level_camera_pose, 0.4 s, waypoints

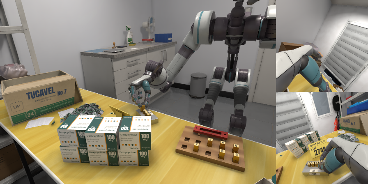R 5 341 711, 14 65 -75, -96 -11 -27, 0, tips 22 43 153, 25 73 155, 9 56 79. L 405 -72 552, -81 44 -39, -36 15 92, 119, tips 21 14 152, 30 -130 154, 6 -130 154. Camera 396, -2 37 93, 100 5 0
R501585428514565425404489473000t500500500i500500500m500500500 L601482388419544461464515592119t500500500i500500500m500500500

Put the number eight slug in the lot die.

R501587426519580444404502471000t502509498i501490497
